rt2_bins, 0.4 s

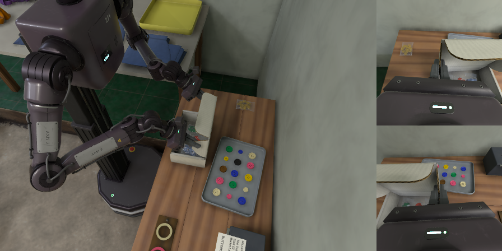R 487 -144 176, 79 10 -60, 12 -99 0, 3. L 487 85 176, 79 -9 -60, -10 -99 1, 3. Base. Camera 568 -634 997, -14 56 -81, 97 23 0

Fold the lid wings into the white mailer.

0 124 133 126 131 114 98 245 124 124 126 127 118 155 245 128 128 128
